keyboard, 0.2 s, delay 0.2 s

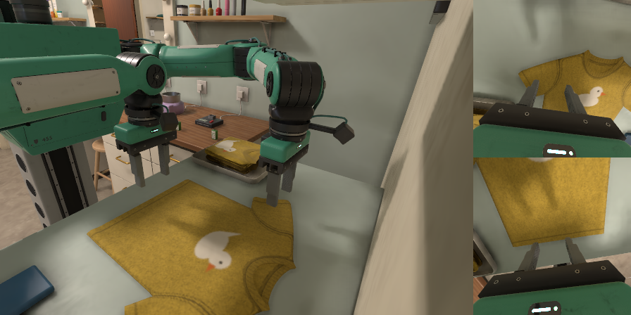R -172 275 463, 0 100 0, -58 0 -81, 53. L 96 275 410, 0 100 0, -59 0 -81, 53. Base. Camera 360, 2 44 90, 100 -3 0

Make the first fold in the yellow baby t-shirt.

R> d11 f8 w18 x9 L> d1 f10 s19 x9
